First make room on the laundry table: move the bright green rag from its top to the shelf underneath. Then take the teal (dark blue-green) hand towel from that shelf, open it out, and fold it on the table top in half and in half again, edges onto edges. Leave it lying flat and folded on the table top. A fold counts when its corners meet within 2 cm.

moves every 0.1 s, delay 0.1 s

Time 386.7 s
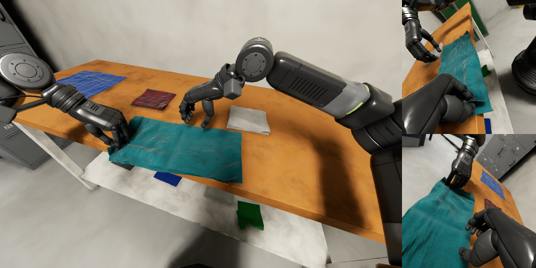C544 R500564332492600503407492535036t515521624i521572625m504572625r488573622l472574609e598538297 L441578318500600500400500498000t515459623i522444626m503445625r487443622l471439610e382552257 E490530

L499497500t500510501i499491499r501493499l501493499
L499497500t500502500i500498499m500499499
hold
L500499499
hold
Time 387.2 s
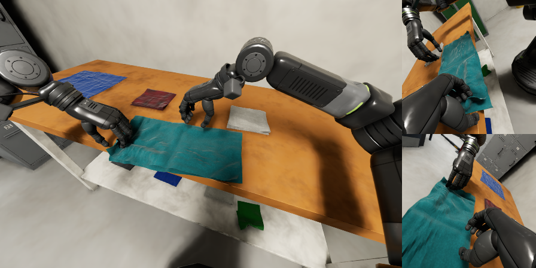C544 R500564332492600503407492535036t515521624i521572625m504572625r488573622l472574609e598538297 L440577318500600500400500498034t515478624i521429625m504429625r488428622l473426609e382551257 E490530

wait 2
L497500497500500493500
L494501495501499486500
L493502495501499483500
R500499499 L494503495501500483500
L496504497500499484500
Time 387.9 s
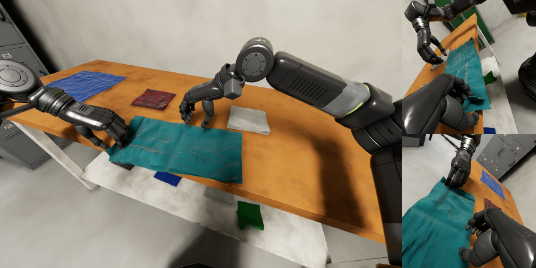C544 R500564332492600503407491535036t515521624i521572625m504572625r488573622l472574609e598538297 L439577317516599501401516497034t515478624i521429625m504429625r488428622l473426609e379556252 E490530

L496504498500499484500
L497504499501499483500e496513490
L497504499501499483500
L499503499501499485500
L501503498501500487500
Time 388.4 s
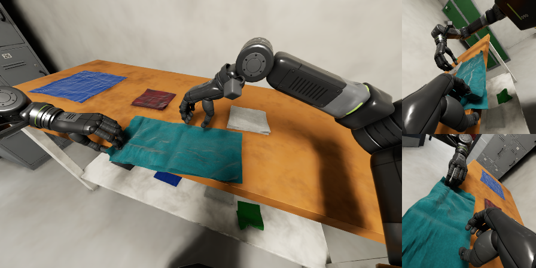C544 R500564332492600503407491535036t515521624i521572625m504572625r488573622l472574609e598538297 L438580317545589502411545496034t515478624i521429625m504429625r488428622l473426609e376564245 E490530

L507501497500500492500
L513498496
L517496495
L515497495
L509498497
